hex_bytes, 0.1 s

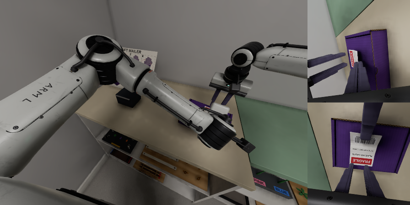R 317 355 377, 12 98 17, -80 -1 60, 30. L 257 361 301, 45 60 66, -34 80 -49, 0. Base. Head 15 42. Camera 1329, 0 67 74, 100 0 0

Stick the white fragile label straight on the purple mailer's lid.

81B80984B800800800C3D7FE80B801800800800FFF800800800800800
